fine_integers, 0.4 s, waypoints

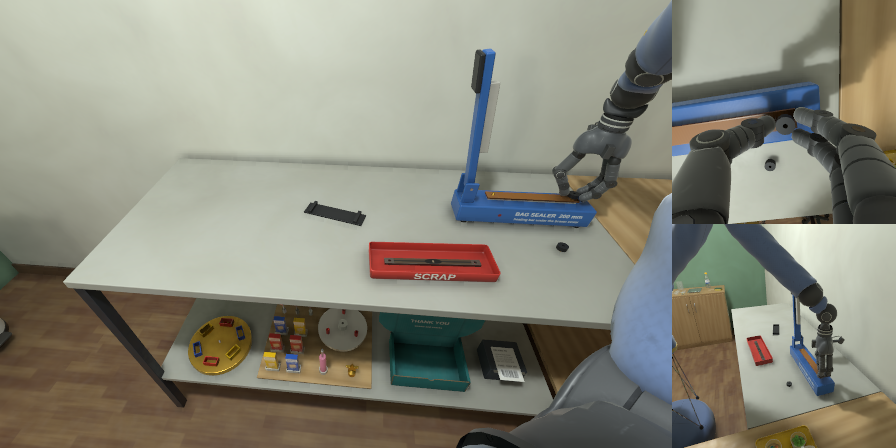R 500 -928 99, 0 -1 -100, -67 -74 1, 22, tips 0 -23 176, 15 22 178, -15 22 178. Camera 131 -44 591, 69 -32 -65, -42 -91 0
50031,-92818,9882,29266,-11254,-6,2161,0,-2257,17631,1517,2153,17774,-1517,2155,17781

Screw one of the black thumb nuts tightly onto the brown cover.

49960,-92783,9880,30346,-8235,133,1611,0,-2304,17635,1517,1515,17774,-1517,1483,17785
